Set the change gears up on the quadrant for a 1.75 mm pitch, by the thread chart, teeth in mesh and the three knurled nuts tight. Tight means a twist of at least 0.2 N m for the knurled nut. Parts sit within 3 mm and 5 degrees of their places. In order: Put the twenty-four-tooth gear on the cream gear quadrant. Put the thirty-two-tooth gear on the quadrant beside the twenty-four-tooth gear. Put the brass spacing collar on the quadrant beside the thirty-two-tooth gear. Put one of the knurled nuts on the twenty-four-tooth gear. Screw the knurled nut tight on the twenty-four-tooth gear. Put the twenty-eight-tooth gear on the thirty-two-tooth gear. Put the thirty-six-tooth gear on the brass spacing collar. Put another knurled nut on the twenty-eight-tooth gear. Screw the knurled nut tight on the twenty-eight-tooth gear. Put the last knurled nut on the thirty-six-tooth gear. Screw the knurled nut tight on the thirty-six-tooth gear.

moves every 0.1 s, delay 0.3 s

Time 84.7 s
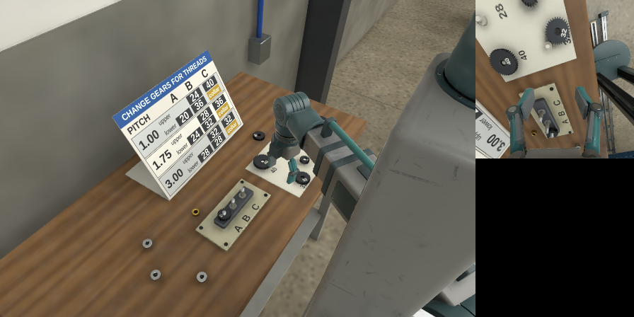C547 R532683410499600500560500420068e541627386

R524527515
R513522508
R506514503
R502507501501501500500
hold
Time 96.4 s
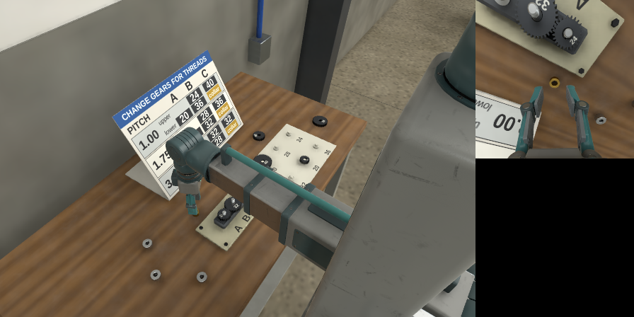C547 R467695389500600500491500400039e486637373

R500517500
R500510500
hold
hold
R500500500500500500472
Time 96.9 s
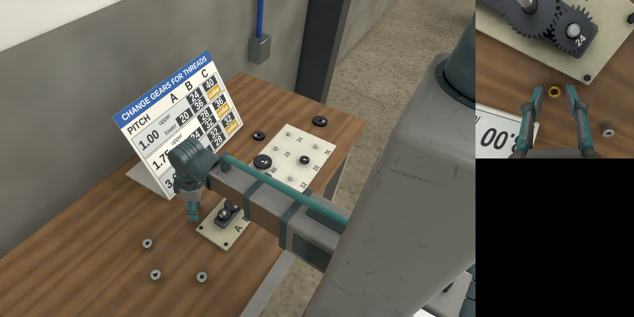C547 R467703389500600500491500400039e486644373

hold
hold
hold
hold
hold
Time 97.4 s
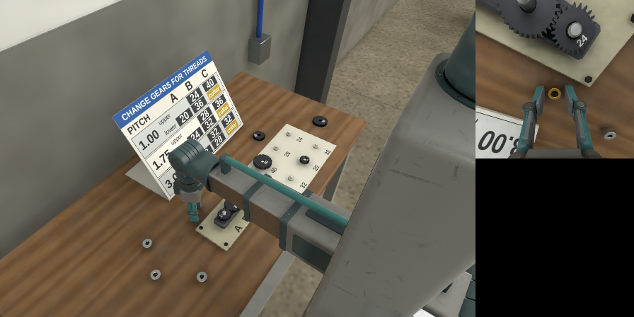C547 R467704389500600500491500400030e486645373

hold
hold
R500493500
R500484500
R501468500
R502454501500499500500
